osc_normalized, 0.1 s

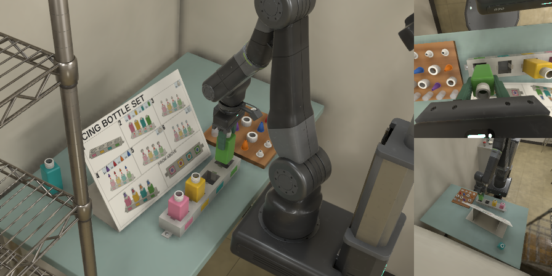R 333 -132 135, 0 1 -100, 2 100 1, 44. Base. Camera -210 1024 1242, 35 -67 -65, -86 -51 6

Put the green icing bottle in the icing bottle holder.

[-0.001, -0.014, -0.017, 0.000, 0.000, 0.000, 0.39, 0.000, 0.000, 0.000]
